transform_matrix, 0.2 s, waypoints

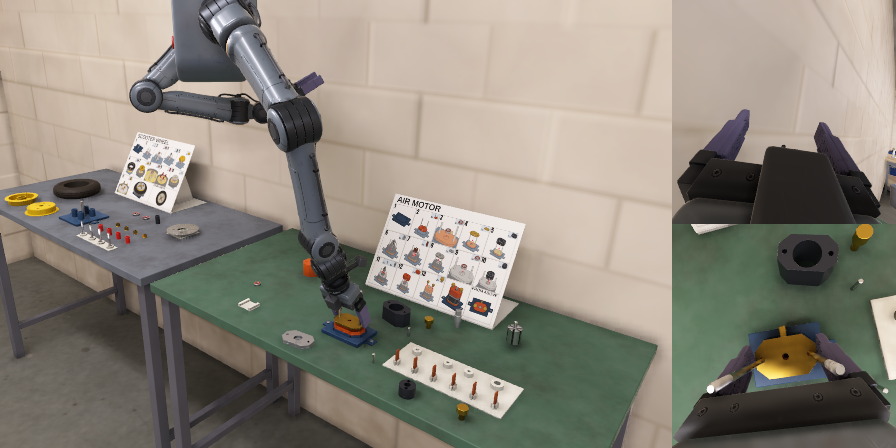R 323 -369 903, 36 30 -88, 64 -77 0, 85. L 328 233 1445, 86 0 51, 0 -100 0, 94. Base. Camera 13 -1630 1640, 19 92 -35, 98 -20 2
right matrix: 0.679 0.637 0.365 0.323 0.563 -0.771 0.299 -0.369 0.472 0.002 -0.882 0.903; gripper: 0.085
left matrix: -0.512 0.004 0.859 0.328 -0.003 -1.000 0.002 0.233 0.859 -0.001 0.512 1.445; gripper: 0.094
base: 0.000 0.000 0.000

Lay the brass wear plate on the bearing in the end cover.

right matrix: 0.679 0.636 0.365 0.323 0.563 -0.771 0.297 -0.369 0.471 0.004 -0.882 0.896; gripper: 0.075
left matrix: -0.512 0.003 0.859 0.328 -0.003 -1.000 0.002 0.233 0.859 -0.002 0.512 1.445
